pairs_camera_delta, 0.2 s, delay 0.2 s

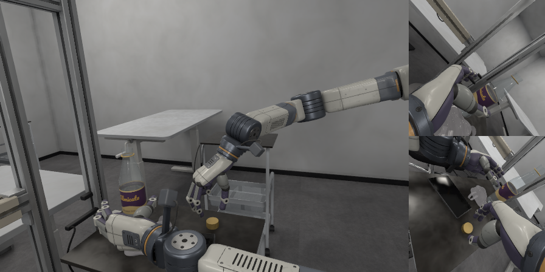R 18 186 637, 6 97 24, -95 13 -29, 46, tips 15 16 125, 24 77 126, 6 77 125, -10 40 66, -22 39 60. L -171 154 563, -20 -22 95, 98 -10 18, 93, tips 15 7 124, 21 -101 126, 4 -101 125, -12 -102 122, -28 -101 104. Base. Camera 1074, -6 -97 -24

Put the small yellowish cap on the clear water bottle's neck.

R: position x=+1 y=+27 z=+4 grip=+1 thumb thumb_x=+0 thumb_y=+0 thumb_z=+0 index index_x=+0 index_y=+0 index_z=+0 middle middle_x=+1 middle_y=+1 middle_z=+0 ring ring_x=+0 ring_y=+0 ring_z=+0 little little_x=+0 little_y=+0 little_z=+0 | L: position x=-14 y=-18 z=+69 thumb thumb_x=+0 thumb_y=+0 thumb_z=+0 index index_x=+0 index_y=+0 index_z=+0 middle middle_x=+0 middle_y=+0 middle_z=+0 ring ring_x=+0 ring_y=+0 ring_z=+0 little little_x=+0 little_y=-1 little_z=+0
